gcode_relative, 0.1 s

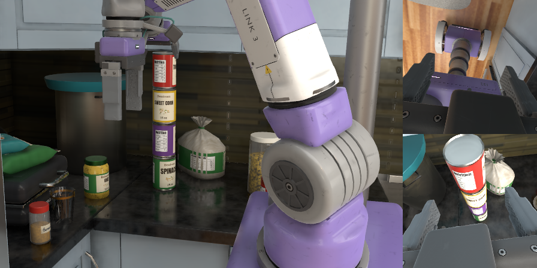R 469 -590 1357, 9 -82 -57, -99 -11 0, 94. L 363 -20 1291, 0 0 -100, 0 -100 0, 94. Camera 59 796 1438, 19 -96 -22, -98 -20 2

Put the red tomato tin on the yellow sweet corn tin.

T1 G91 G1 X-0.3 Y3.9 Z1.5
